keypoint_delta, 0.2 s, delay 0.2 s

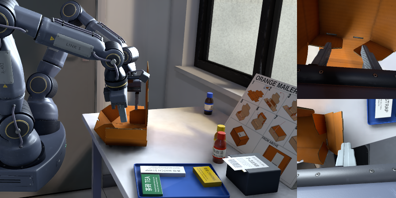R -61 372 1051, 17 95 27, 7 26 -96, 0. L -67 447 1409, 2 100 1, -100 2 -6, 63. Base. Camera 1328, 1 28 96, 100 -5 0

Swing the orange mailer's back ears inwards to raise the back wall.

R501501501500499503501501494 L503508500497498499488503497 B500500500
